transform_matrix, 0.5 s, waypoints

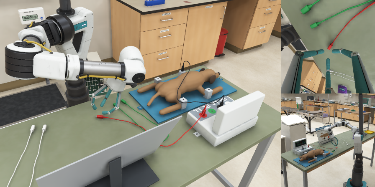R 400 -202 60, -42 -21 -88, 44 -90 0, 33, tips 0 -23 199, 19 11 199, -20 11 199. Base. Camera 987 -772 728, -45 67 -59, 82 57 3
matrix: 0.793 0.441 -0.421 0.400 0.390 -0.897 -0.206 -0.202 -0.468 -0.001 -0.883 0.060; gripper: 0.033; thumb: 0.000 -0.023 0.199; index: 0.019 0.011 0.199; middle: -0.020 0.011 0.199
base: 0.000 0.000 0.000

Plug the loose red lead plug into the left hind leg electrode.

matrix: 0.781 0.466 -0.416 0.402 0.413 -0.885 -0.216 -0.207 -0.469 -0.003 -0.883 0.010; middle: -0.020 0.012 0.200
